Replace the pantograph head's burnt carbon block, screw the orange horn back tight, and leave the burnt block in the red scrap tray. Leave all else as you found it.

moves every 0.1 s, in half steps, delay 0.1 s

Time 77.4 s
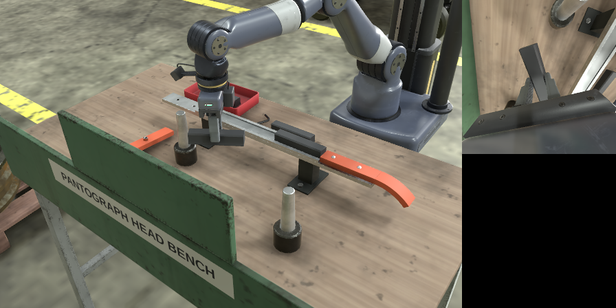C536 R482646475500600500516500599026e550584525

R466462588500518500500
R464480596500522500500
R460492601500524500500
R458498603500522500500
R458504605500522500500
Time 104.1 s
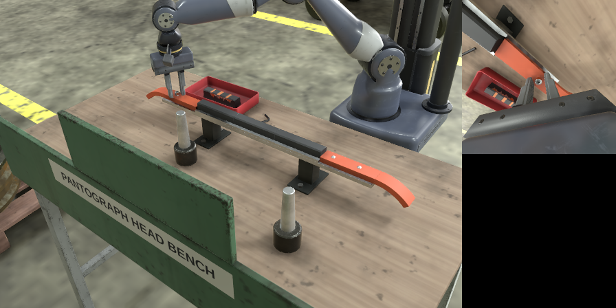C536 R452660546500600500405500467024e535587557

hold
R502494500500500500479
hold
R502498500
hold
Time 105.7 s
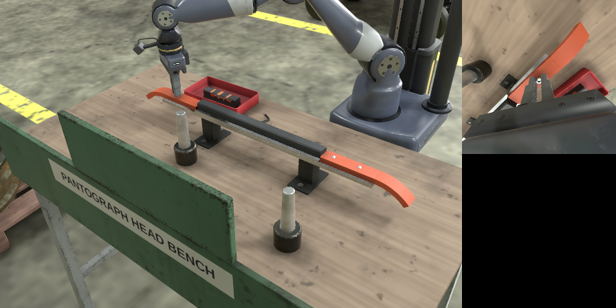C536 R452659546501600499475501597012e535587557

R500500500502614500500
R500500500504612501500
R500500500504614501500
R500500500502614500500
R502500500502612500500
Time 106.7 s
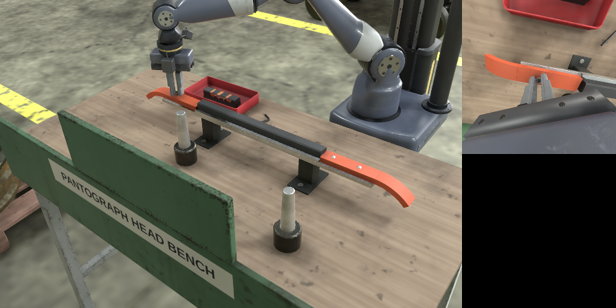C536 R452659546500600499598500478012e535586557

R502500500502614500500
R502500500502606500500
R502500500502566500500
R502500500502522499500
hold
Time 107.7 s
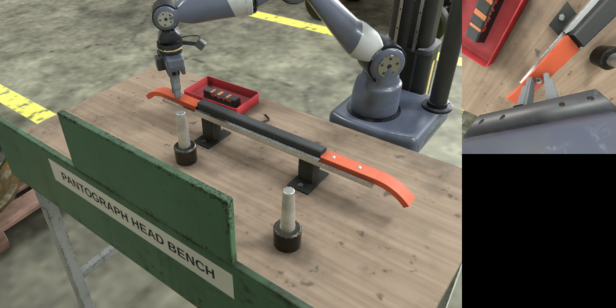C536 R452659546500600499530499404023e535587557

R502498500502492500500
R502498500500452500500
R502498500500408500500
R502498500500390500500
R502498500498388500500
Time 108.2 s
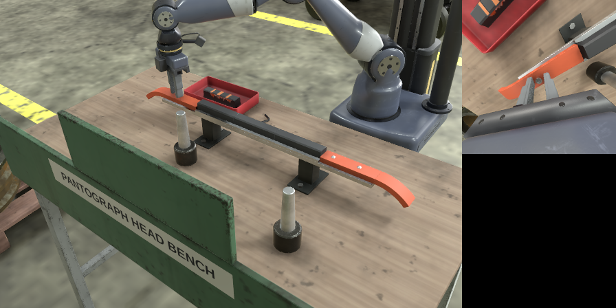C536 R452659546500600500561500421023e535586557

R502498500498388500500
R502498500500386500500
R502498500500386500500
R502498500498386500500
R502498500498388500500
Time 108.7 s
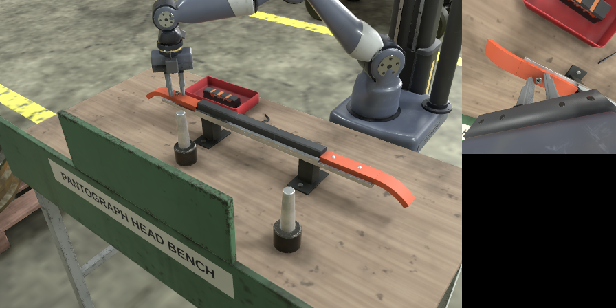C536 R452659546500600500599500517023e535586556

R502498500500388500500
R502500500500388500500
R502498500500386500500
R502498500500386500500
R502498500500388498500
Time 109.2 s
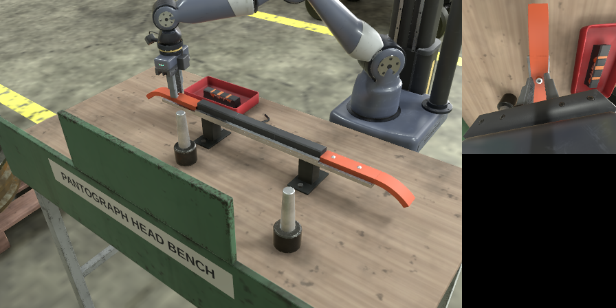C536 R452659546500600500532500595023e535586557

R500498500500388498500
R500498500498388500500
R502498500498386500500
R501498502500386500500
R502498500500388500500
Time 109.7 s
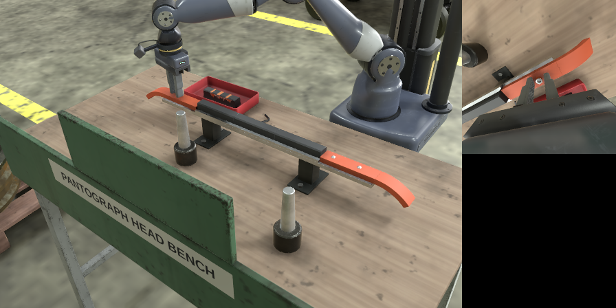C536 R452659546500600500432500574023e535586557

R502498500500388500500
R502498500498386500500
R502498500498394500500
R502500500500434500500
R502500500500478500478
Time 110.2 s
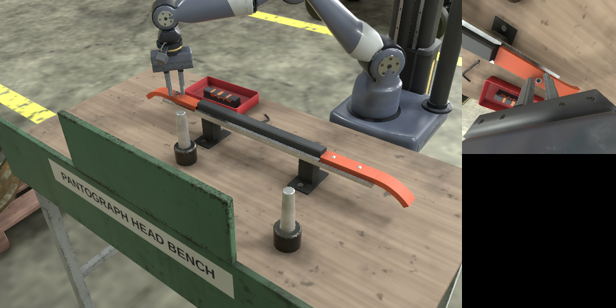C536 R452659546500600499403500477023e535586557

hold
hold
hold
R502498500502508500500
R502498500502548500500
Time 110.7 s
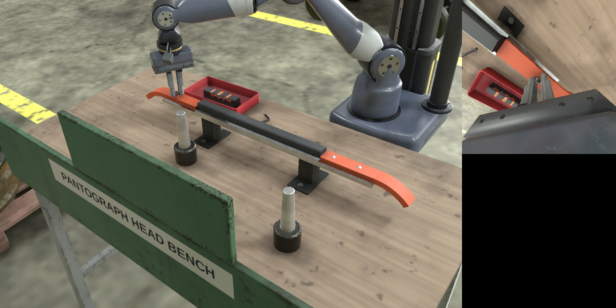C536 R452659546500600500405500468012e535587557

R502498500500590502500
R502498500500610500500
R502498500502614500500
R502498500502614500500
R502498500502612500500
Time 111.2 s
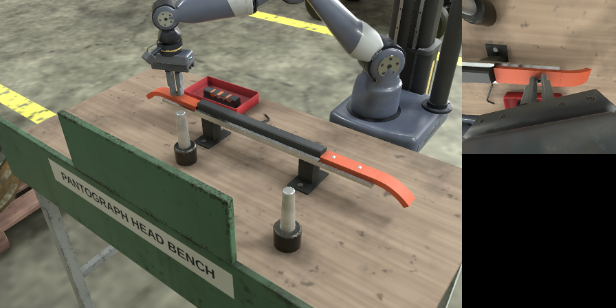C536 R452659546500600500410500544012e535586557

R500498500501612502500
R500498500502612500500
R500498500502614500500
R500498500501614502500
R500498500501612502500
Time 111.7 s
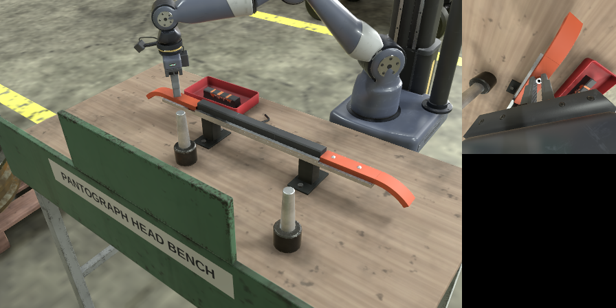C536 R452659546501600500496501600012e535587557

R502498500502614500500
R502498500502614500500
R502498500504612501500
R502498500504614501500
R502498500502612500500
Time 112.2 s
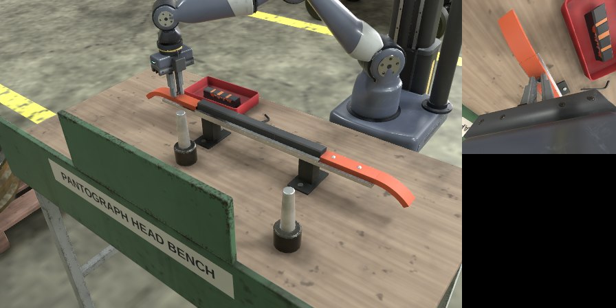C536 R452659546500600499586500551012e535586557

R502498500502612500500
R502498500502614500500
R502498500502612500500
R502498500500614500500
R502498500500614500500
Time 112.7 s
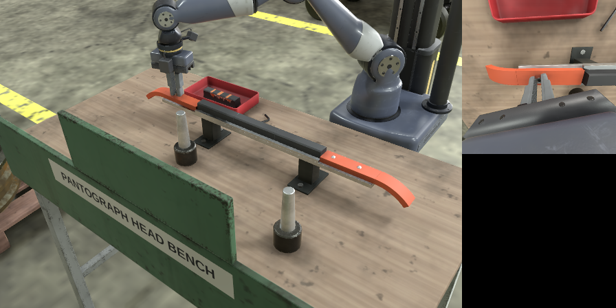C536 R452659546500600500586500449012e535586557

R502498500502606500500
R502498500502566500500
R502498500500522500500
hold
hold
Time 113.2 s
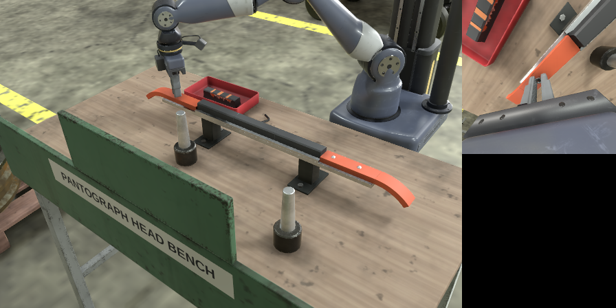C536 R452659546500600499530499405012e535586557

R502498500500500500510
hold
hold
hold
R502498500500474500500
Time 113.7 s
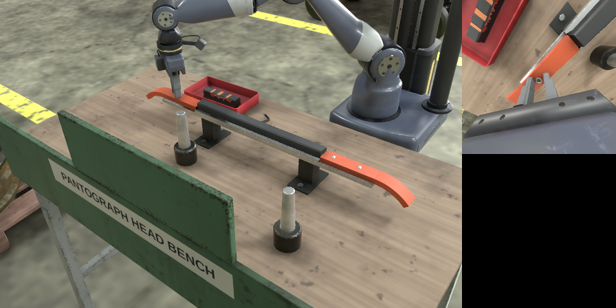C536 R452659546500600500530499405022e535587557

R502498500500428500500
R502498500500398500500
R502498500500388500500
R502498500498386500500
R502498500498388500500
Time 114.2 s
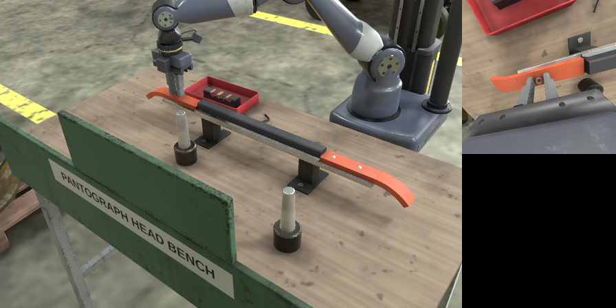C536 R452659546500600500577500436022e535586557

R502500500500386500500
R502500500500386500500
R502498500498386500500
R502498500498386500500
R502498500500386500500
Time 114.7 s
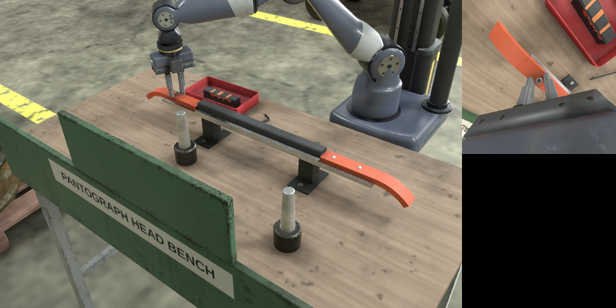C536 R452659546500600500588500547022e535586557

R502498500500386500500
R502498500498388500500
R502498500498388500500
R502498500500388500500
R502498500500386500500
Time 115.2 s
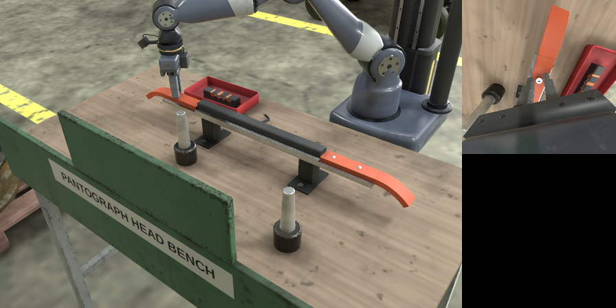C536 R452659546500600499501501600022e535586557

R500498500500386500500
R500500500500388500500
R502500500500388500500
R502498500500388500500
R502498500500386500500
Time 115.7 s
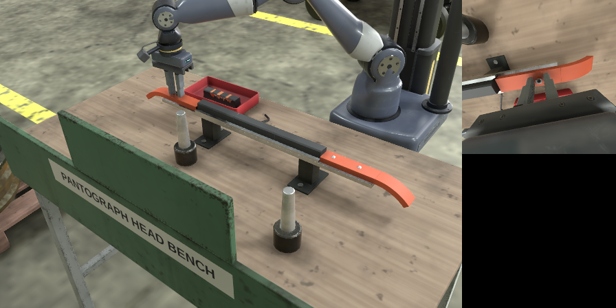C536 R452659546500600500412500548022e535586557

R502498500500386500500
R502498500500412500500
R502498500500458500500
R502498500500490500478
hold
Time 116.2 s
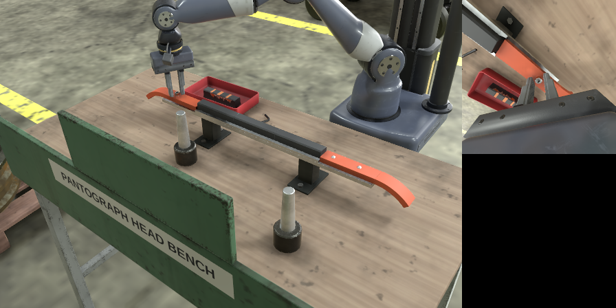C536 R452659546500600500405500468022e535586557

hold
hold
hold
hold
R502500500500526500500
R502500500500572500500
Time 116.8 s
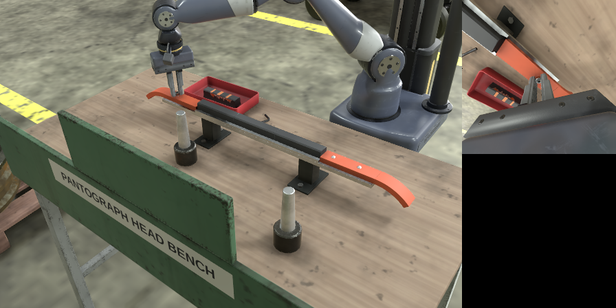C536 R452659546500600500405500468011e535586557

R502500500500602500500
R502500500500612500500
R502500500502614500500
R502500500502614500500
R502500500502614500500
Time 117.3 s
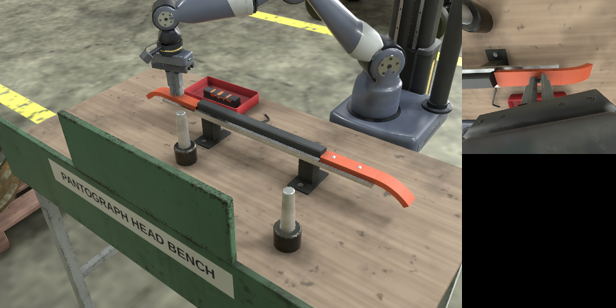C536 R452659546500600500415500553011e535586557

R502500500502612500500
R502500500502614500500
R502500500502612500500
R502500500502612500500
R502500500502612500500
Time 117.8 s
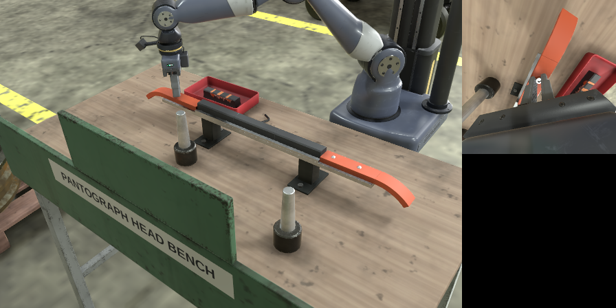C536 R452659546500600499507501600011e535587557

R502500500502614500500
R502500500502612500500
R502500500502612499500
R502500500502612499500
R502500500502612499500
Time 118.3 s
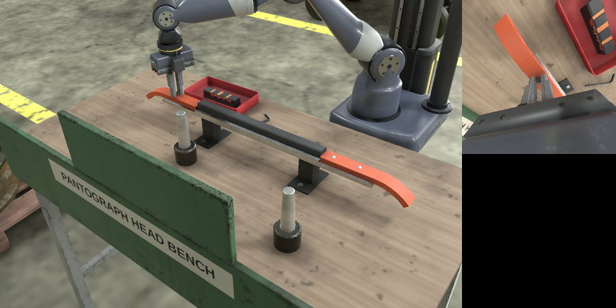C536 R452659546500600499591500541011e535586557

R502500500502614500500
R502500500502612500500
R502500500502612500500
R500500500502614500500
R500500500502612500500
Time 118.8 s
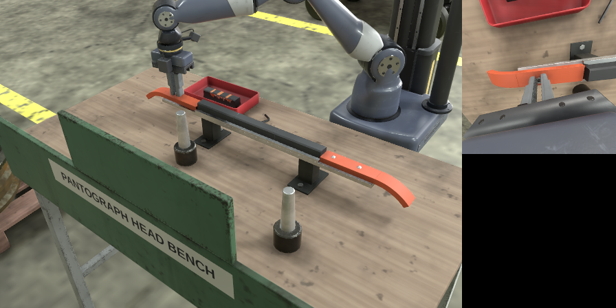C536 R452659546500600499580500439011e535586557

R500500500502588500500
R500500500502542500500
hold
hold
R500500500502500500511
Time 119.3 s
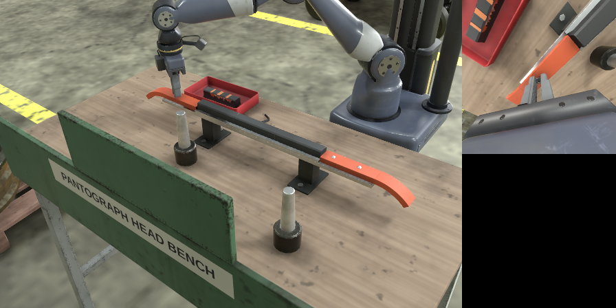C536 R452659546500600499530499405011e535587557

hold
hold
R502498500
R502496500500492500500
R502498500500452500500
